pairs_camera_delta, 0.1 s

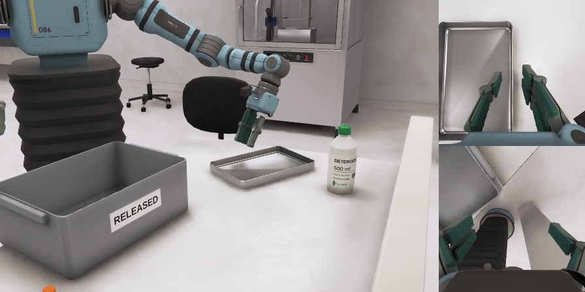R -499 -19 879, 1 94 33, -94 13 -32, 120. L 83 -21 1333, -37 93 7, -53 -28 80, 36. Camera 1390, -1 -94 -33

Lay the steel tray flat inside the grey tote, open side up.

R: position x=+0 y=+0 z=+0 grip=+1 | L: position x=+0 y=+7 z=+2 rotation rx=+0.1 ry=+0.0 rz=+0.0
